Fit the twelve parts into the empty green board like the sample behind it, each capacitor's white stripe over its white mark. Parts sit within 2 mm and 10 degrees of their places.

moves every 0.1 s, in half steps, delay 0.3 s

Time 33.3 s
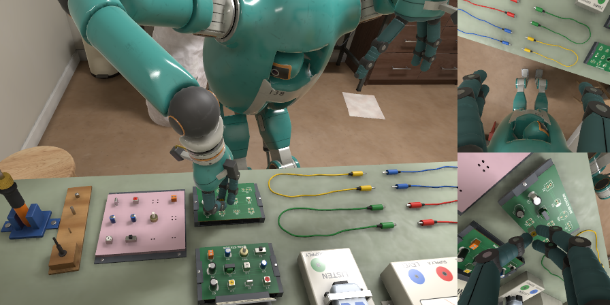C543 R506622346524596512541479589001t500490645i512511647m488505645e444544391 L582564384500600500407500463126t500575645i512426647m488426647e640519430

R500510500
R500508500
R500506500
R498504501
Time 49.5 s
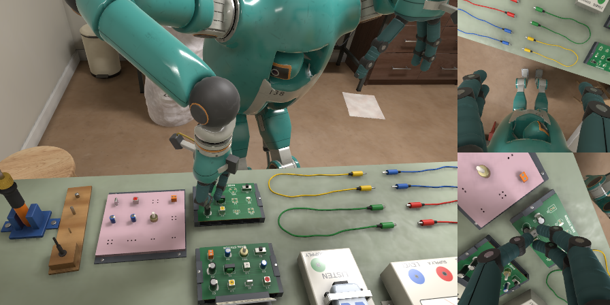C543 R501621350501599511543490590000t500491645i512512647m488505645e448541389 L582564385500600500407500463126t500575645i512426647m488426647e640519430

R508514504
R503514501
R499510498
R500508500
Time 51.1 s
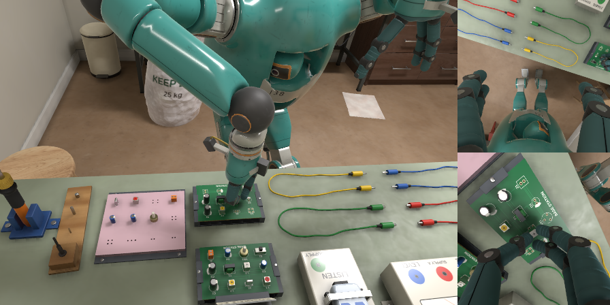C543 R513627354501599512546489588000t500490646i512511647m488505645e455541385 L582564385500600500407500463126t500575645i512426647m488426647e640520430

R500504500
R500504500
R500504500
R500504500
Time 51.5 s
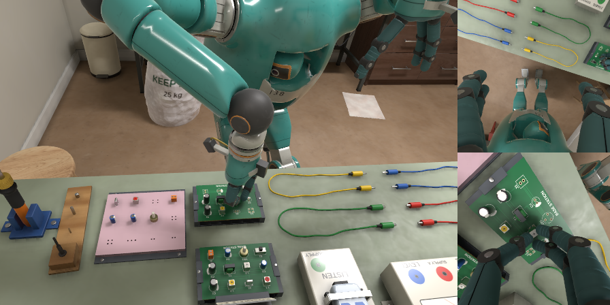C543 R513627354502599512547489588000t500490646i512511647m488505645e456541385 L582564385500600500407500463126t500575645i512426647m488426647e640520430

hold
R500502500
hold
hold
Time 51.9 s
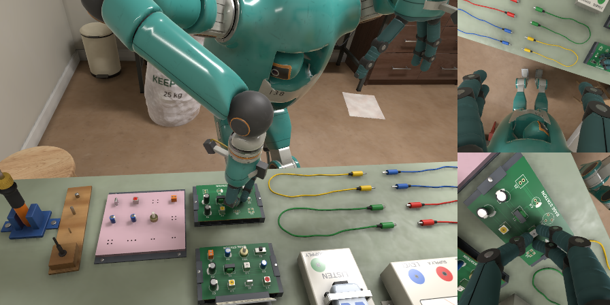C543 R513628354501599512547489588000t500490646i512511647m488505645e456541385 L582564385500600500407500463126t500575645i512426647m488426647e640520430

R500500500500486500500t500503499i500495498
R501500502500476500500t500501499i500498499
R501500502500482500500t500499500i500501500m500501500
R500500500500492500500t500498500i500502500m500503500
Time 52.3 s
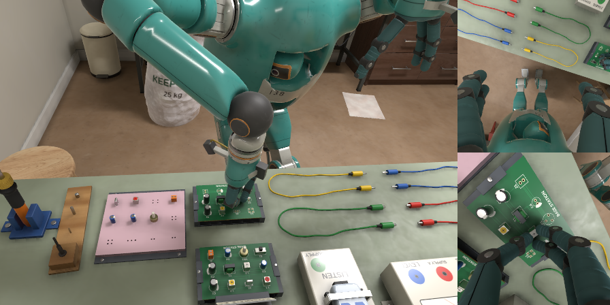C543 R513628354501599512546489588000t500490646i512511647m488505645e456541385 L582564385500600500407500463126t500575645i512426647m488426647e640520430

R500500500t500497500i500503500m500504500
Rt500496500i500504500m500504500
R500496500i500502500m500504501
R500490500t500497500
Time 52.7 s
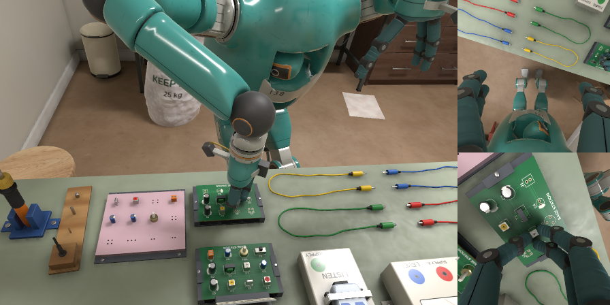C543 R513628354500599512536489593004t500489646i512513647m488506645e456541384 L582564385500600500407500463126t500575645i512426647m488426647e640520430

R500484500t500499500i500499500m500503501
R496480501m500503501
R483476499m500503501
R466476501498500501500
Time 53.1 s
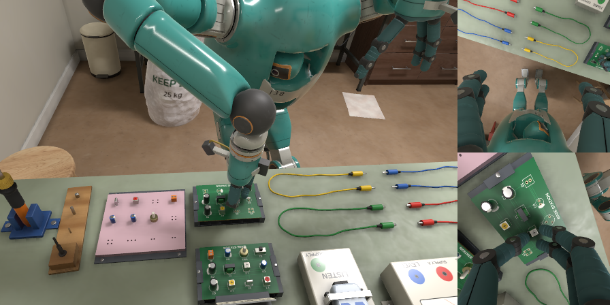C543 R513627354500599512536489593011t500485646i512515647m488510645e456541384 L582564384500600500407500463126t500575645i512426647m488426647e640520430

R443482500
R422488501496502499500i500499499
R408498501496502499500
R404508503496500501500
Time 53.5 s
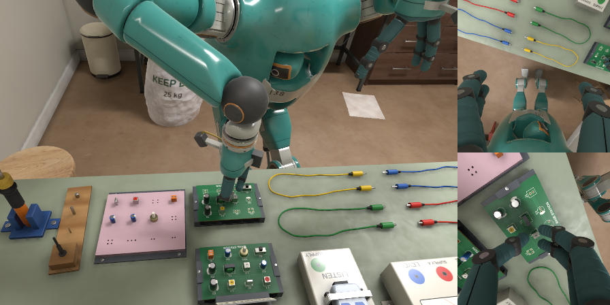C543 R508622355500599511536489593012t500485646i512515647m488513646e452540387 L582564384500600500407500463126t500575645i512426647m488426647e640520430

R415516503496500501500
R431520502
R458522501
R477522501
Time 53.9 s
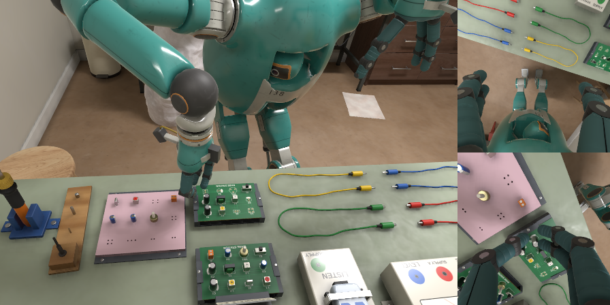C543 R489623355501600508536492593012t500485646i512514646m488513646e437544397 L582564385500600500407500463126t500575645i512426647m488426647e640520430

R492520501
R497518499
R502516499
R502512499
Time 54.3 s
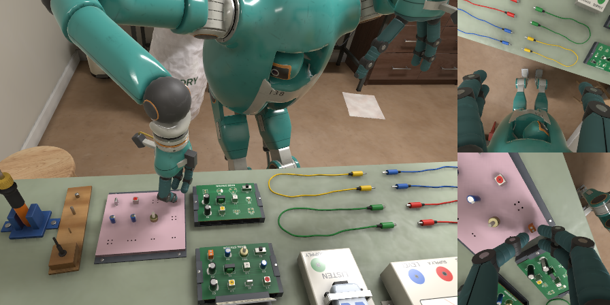C543 R480627356501600508537492593012t500485646i512514646m488513646e431548402 L582564384500600500407500463126t500575645i512426647m488426647e640520430

R500508500
R500504500
R500502500
hold
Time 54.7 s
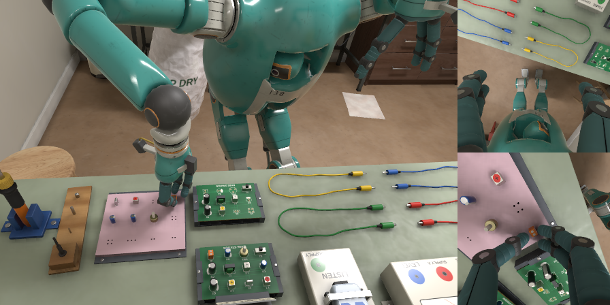C543 R481630356500600508537493593012t500485646i512514646m488513646e432548401 L582564384500600500407500463126t500575645i512426647m488426647e640520430

hold
Rt500505500i500497500m500496500
Rt500506500i500496500m500495500
R501502502i500496500
Rt500506500i500496500m500495500
R500500500t500501500i500501500m500495500
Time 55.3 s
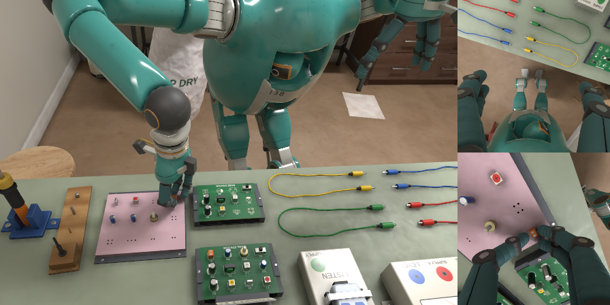C543 R480631356500600508537493593011t500485646i512513646m488513646e432548401 L582564385500600500407500463126t500575645i512426647m488426647e640520430

Rt500502499i500499500m500499500
Rt500505497i500496498m500499498
Rt500506497i500494498m500499498
Ri500493498m500498499
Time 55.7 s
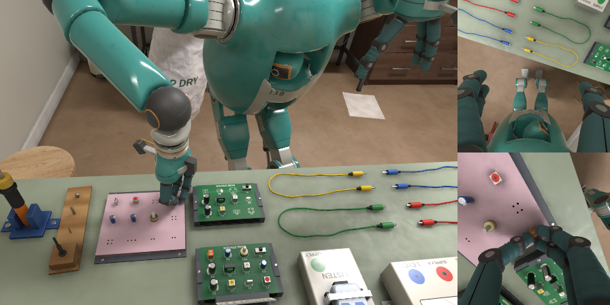C543 R481631356500600508537493593002t500491646i512511647m488508647e432548401 L582564385500600500407500463126t500575645i512426647m488426647e640520430

R500494500
R500486500
R500476500
R501468502498498501500i500493497
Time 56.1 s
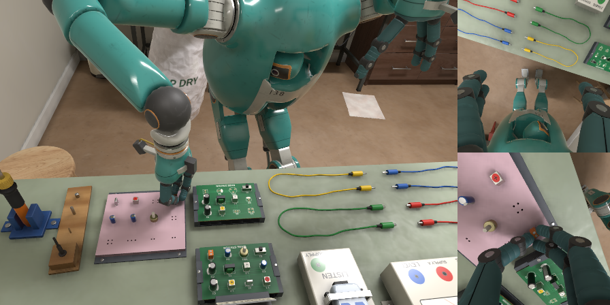C543 R481631356500600508537493593000t500492645i512511647m488505645e432548401 L582564384500600500407500463126t500575645i512426647m488426647e640520430

R505466503498490501500
R508468504500480500500
R515474506500464500500
R520482508498450501500
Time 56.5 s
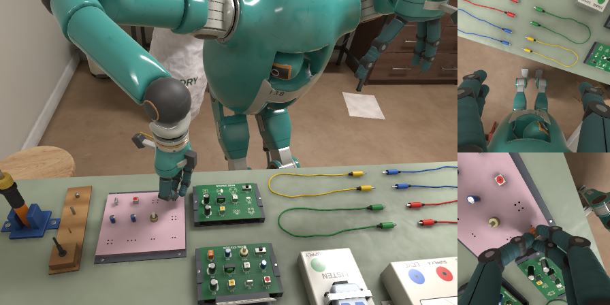C543 R481626356500600507536493593000t500492645i512511647m488504645e431548402 L582564384500600500407500463126t500575645i512426647m488426647e640520430

R524490509499442503500
R525498511501438502500
R525500511501436502500
R525500511501436502500
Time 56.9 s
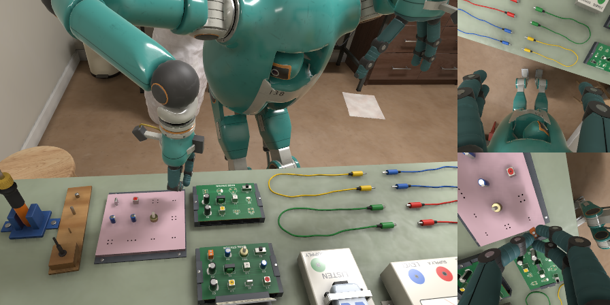C543 R483621357499600506517494598000t500492645i512511647m488504645e431547402 L582564384500600500407500463126t500575645i512426647m488426647e640520430

R527500510501438504500
R527502510503438503500e517498482
R525504511503438503500e516500484
R523508511503438503500e516494486
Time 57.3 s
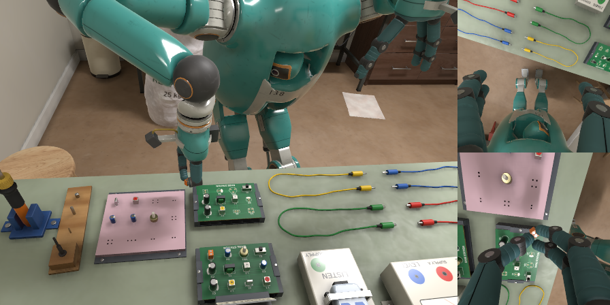C543 R489620359494600504465494593000t500492645i512511647m488504645e434545399 L582564384500600500407500463126t500575645i512426647m488426647e640520430

R522510509503446501500
R518514509503458503500
R510516505501472504500
R505516503501486502500
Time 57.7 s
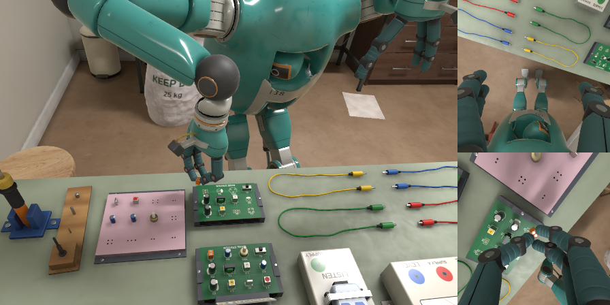C543 R494621361490599502427491568000t500492645i512511647m488504645e438544396 L582564384500600500407500463126t500575645i512426647m488426647e640519430

R501514502
R500512500
R500510500
R500508500t500503499i500493497
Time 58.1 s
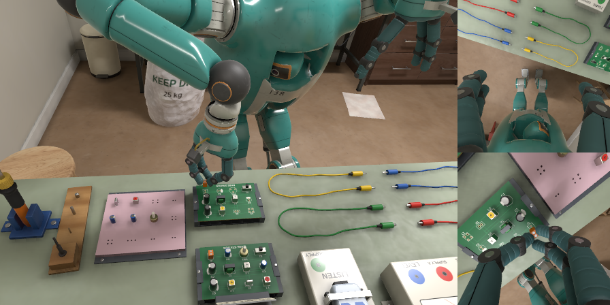C543 R497624362488599501414489550000t500492645i512511647m488504645e441543394 L582564384500600500407500463126t500575645i512426647m488426647e640519430

hold
R500502500
hold
hold
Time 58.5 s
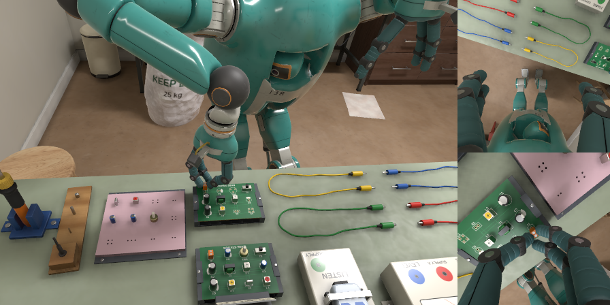C543 R497626363488599501414489549000t500492645i512510647m488504645e442543393 L582564384500600500407500463126t500575645i512426647m488426647e640519430

hold
R500502500500496500500
R501504502500488500500
R501506502500486500500
hold
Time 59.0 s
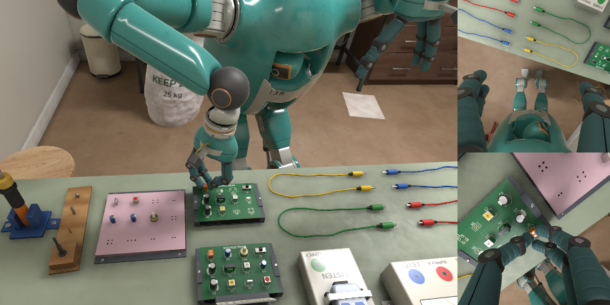C543 R497627363488599501414489549000t500491646i512510646m488504645e442543393 L582564384500600500407500463126t500575645i512426647m488426647e640519430

R500504500
R500504500
R500504500
R500504500i500495498
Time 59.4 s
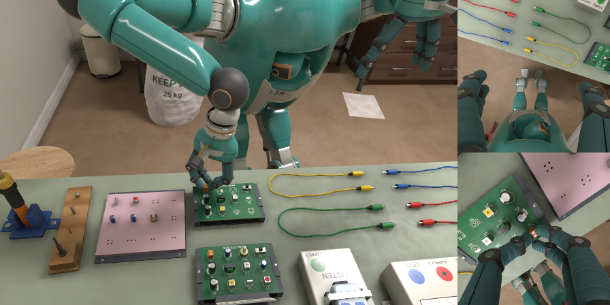C543 R497627363488599500410489543000t500491646i512510646m488504645e442543393 L582564385500600500407500463126t500575645i512426647m488426647e640519430

R500504500t500503499i500496499m500501501
R500504500
hold
R500502500
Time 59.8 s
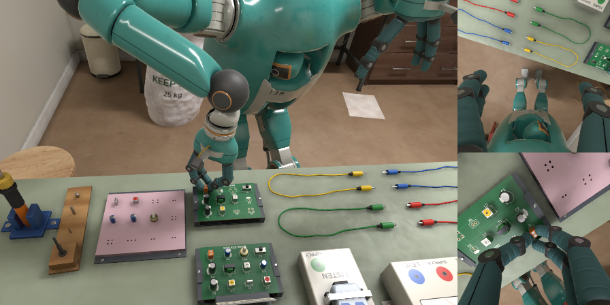C543 R497628363488599500410489543000t500491646i512510646m488504645e442543393 L582564385500600500407500463126t500575645i512426647m488426647e640519430

R500500500
hold
hold
hold
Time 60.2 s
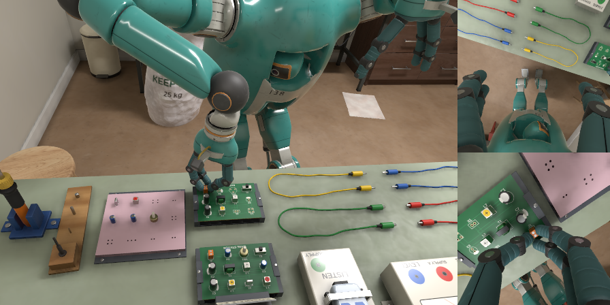C543 R497629363488599500410489543000t500491646i512510647m488505646e442543393 L582564385500600500407500463126t500575645i512426647m488426647e640519430

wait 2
R500500500500488500500t500502500i500497499
R498500501500476500500t500501500i500499500
R498500501500482500500t500498500i500501500m500502500
Rt500497500i500503500m500503500
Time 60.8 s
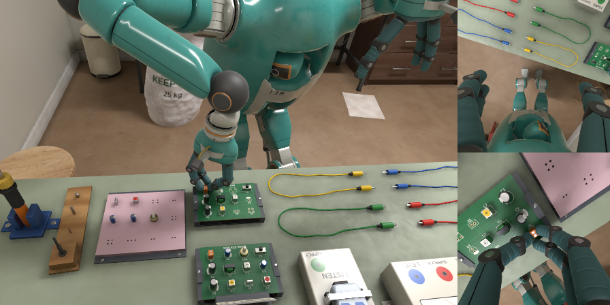C543 R497629363488599500410489542000t500491646i512511647m488505646e442543393 L582564385500600500407500463126t500575645i512426647m488426647e640519430

Rt500496499i500504499m500505500
Rt500494499i500505499m500506500
R500496500t500495500i500502500m500506501
R500490500i500499500
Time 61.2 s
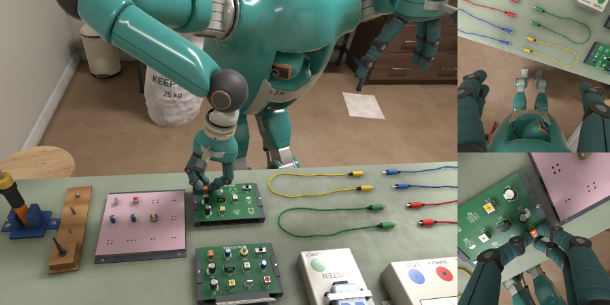C543 R497629363488599498406489532003t500489646i512513647m488507646e442543393 L582564385500600500407500463126t500575645i512426647m488426647e640519430

R500484500t500499500
R497480499t500501500m500501500
R484478497t500501500
R464478493500504500500
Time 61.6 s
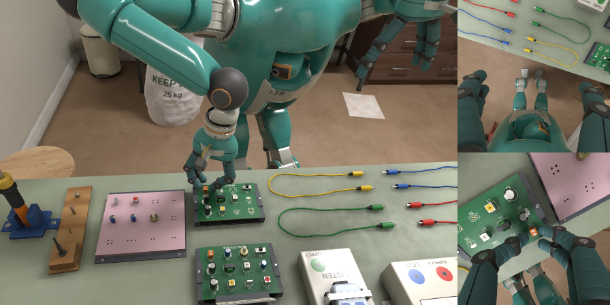C543 R496627363488599498406489533013t500484645i512515647m488513647e441543393 L582564384500600500407500463126t500575645i512426647m488426647e640519430

R437482487499506498500
R415488484499508498500
R399494483501510497500
R394498480501510496500
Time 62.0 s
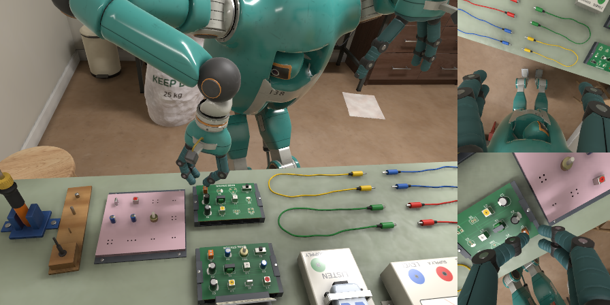C543 R491623362489599499407490534012t500485645i512514646m488514647e438544396 L582564384500600500407500463126t500575645i512426647m488426647e640519430

R392504481501510496500e453534560
R397508482499508498500e465524552
R410514484499508498500
R430520485499506498500
